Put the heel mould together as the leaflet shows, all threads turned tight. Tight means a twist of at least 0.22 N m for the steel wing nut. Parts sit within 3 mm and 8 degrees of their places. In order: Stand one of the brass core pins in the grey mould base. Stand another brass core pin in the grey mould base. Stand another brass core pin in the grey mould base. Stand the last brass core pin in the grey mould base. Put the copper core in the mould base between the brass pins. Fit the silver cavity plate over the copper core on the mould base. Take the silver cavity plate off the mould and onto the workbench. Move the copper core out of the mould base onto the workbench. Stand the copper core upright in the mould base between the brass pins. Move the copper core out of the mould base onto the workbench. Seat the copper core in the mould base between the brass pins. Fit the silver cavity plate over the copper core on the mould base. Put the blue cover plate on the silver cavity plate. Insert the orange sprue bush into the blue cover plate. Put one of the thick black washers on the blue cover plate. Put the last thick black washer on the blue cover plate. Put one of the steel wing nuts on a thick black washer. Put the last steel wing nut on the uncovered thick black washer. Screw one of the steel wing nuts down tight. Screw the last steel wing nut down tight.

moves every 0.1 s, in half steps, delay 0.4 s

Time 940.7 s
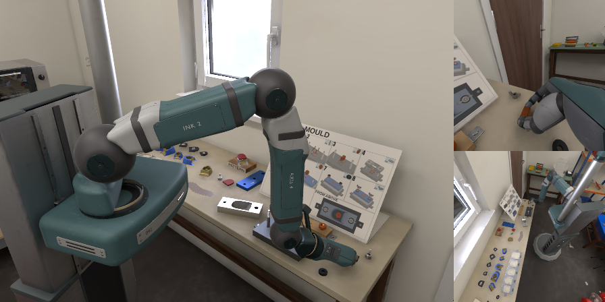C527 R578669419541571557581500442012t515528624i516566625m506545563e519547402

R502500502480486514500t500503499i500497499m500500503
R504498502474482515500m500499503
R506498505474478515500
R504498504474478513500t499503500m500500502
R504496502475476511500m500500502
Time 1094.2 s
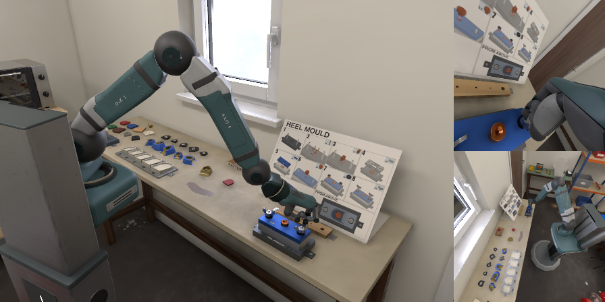C527 R553655435516599499598484493000t521544580i518545624m506544574e470533437

Ri498508502
hold
Ri498509502
R499500488
R500500486500502500500
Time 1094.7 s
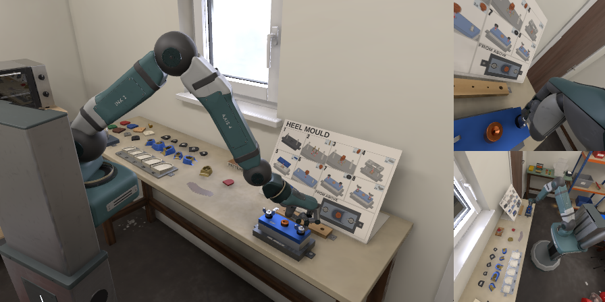C527 R554655434515599499598485491000t521544580i518546624m506544574e470533437

Ri497509503
Ri497510503
hold
R499500488i498507502
R501500490i498509502
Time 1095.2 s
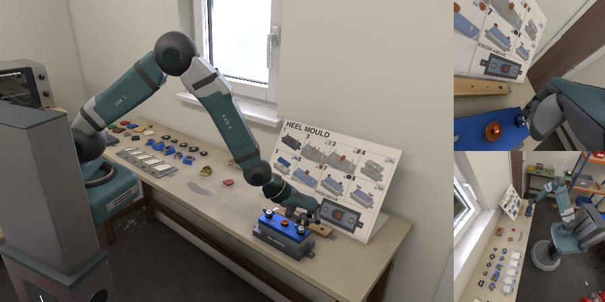C527 R554655433515599499598485491000t521544580i518547624m506544574e470533437

R504498496500500500500
R506496505500498500500
R507488507
R505478507500498500500i498508502
R503470506i499503501
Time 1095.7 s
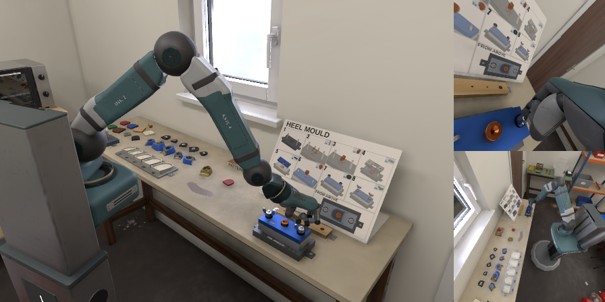C527 R553655433515599499598485491000t521544580i517547624m506544574e470533437

R500466504498496500500i500497499
R490468497488488501500i501494498
R481470488477480504500i501494498
R472470481471474505500
R468466478467468506500i500497499
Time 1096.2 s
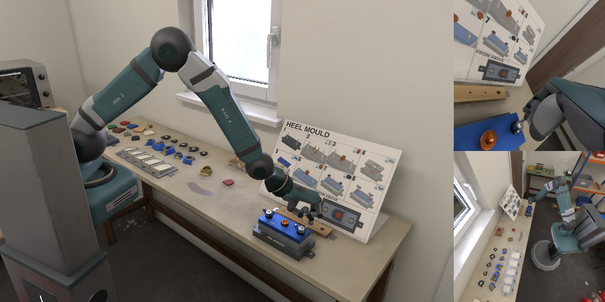C527 R555650435515599499599485492000t521544580i516555626m506544574e468531437

R468464476465466508500
R468464476465468506500i500499500
R472470481471472507500
R477476485477478505500i500501501
R489486491486486502500
